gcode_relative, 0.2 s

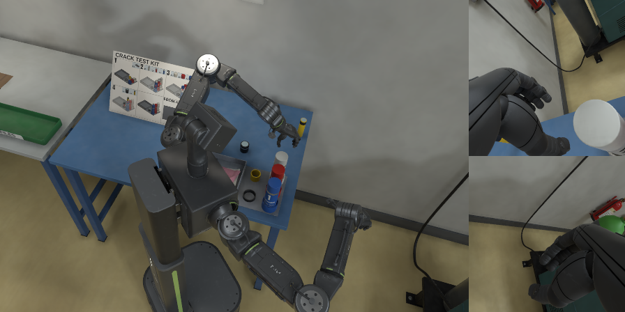R 479 -348 212, 1 0 -100, 100 0 1, 27, tips 13 20 104, 17 59 105, 3 59 105, -10 59 102, -23 61 92. L 493 68 205, 0 0 -100, -90 44 0, 49, tips 13 -8 104, 17 -70 106, 3 -70 105, -10 -72 102, -23 -73 92. Base. Camera -258 -655 1356, 36 52 -78, 86 -50 6

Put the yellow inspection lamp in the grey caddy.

T1 G91 G1 X0.0 Y0.0 Z0.0 A0.0 B0.0 C0.0 S26.9
T2 G91 G1 X37.7 Y25.4 Z-9.8 A0.0 B0.0 C0.0 S32.4
T2 M100 (thumb) 1.0 -13.6 -1.0
T2 M100 (index) 0.0 5.9 0.0
T2 M100 (middle) 0.0 1.5 0.0
T2 M100 (ring) 0.0 1.1 0.0
